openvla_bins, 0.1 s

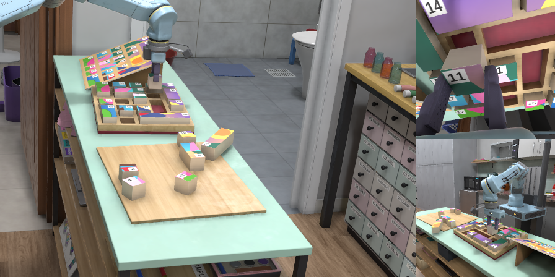R -160 -187 2121, -10 92 39, 20 40 -89, 38. Base. Camera 763, 10 -92 -39

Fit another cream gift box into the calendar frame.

127 133 133 128 128 128 116 128 128 128
